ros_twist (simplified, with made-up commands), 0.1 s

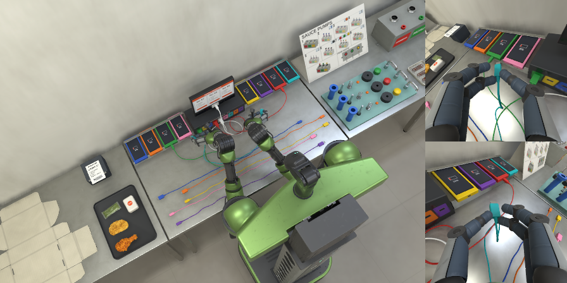R 587 -184 892, 49 -71 -50, -66 -68 32, 11, tips 0 -15 146, 12 18 146, -12 10 144. L 626 180 919, 59 63 -50, 52 -77 -37, 9, tips 0 15 147, 12 -18 147, -12 -6 142. Base. Camera -226 361 2608, 42 -13 -90, -48 -87 -10

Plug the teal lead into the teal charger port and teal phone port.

right_twist: {linear: {x: 0.031, y: 0.131, z: -0.010}, angular: {x: 0.00, y: 0.04, z: 0.70}}
right_gripper: {position: 0.000}
right_thumb: {thumb_x: 0.000, thumb_y: 0.000, thumb_z: 0.000}
right_index: {index_x: 0.000, index_y: 0.000, index_z: 0.000}
right_middle: {middle_x: 0.000, middle_y: 0.000, middle_z: 0.000}
left_twist: {linear: {x: 0.025, y: -0.031, z: 0.004}, angular: {x: 0.00, y: -0.02, z: -0.14}}
left_gripper: {position: 0.000}
left_thumb: {thumb_x: 0.000, thumb_y: 0.000, thumb_z: 0.000}
left_index: {index_x: 0.000, index_y: 0.000, index_z: 0.000}
left_middle: {middle_x: 0.000, middle_y: 0.000, middle_z: 0.000}
cmd_vel: {linear: {x: 0.000, y: 0.000}, angular: {z: 0.00}}
